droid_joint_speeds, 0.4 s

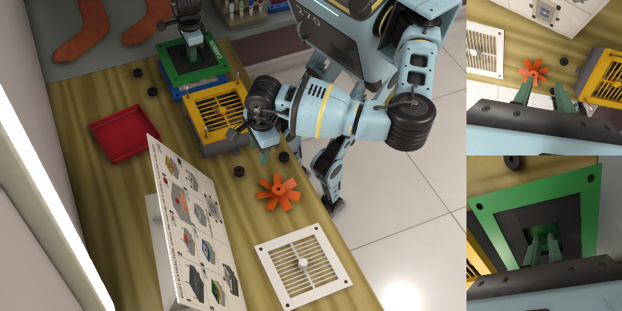R joints 100 69 -89 132 77 -84 82, 363 -294 91, 0 -1 -100, -32 -95 1, 15. L joints 122 38 -96 101 95 -87 44, 509 176 186, 0 0 -100, -32 -95 0, 43. Torso joints 423. Base. Camera 1068 720 1240, -39 -44 -81, -76 65 0

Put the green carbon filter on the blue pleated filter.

[-0.14, -0.05, -0.22, -0.12, -0.27, 0.25, 0.00, 1.00, 0.01, 0.00, 0.00, 0.00, 0.00, 0.00, 0.00, 0.61, -0.002, 0.000, 0.000, 0.000]
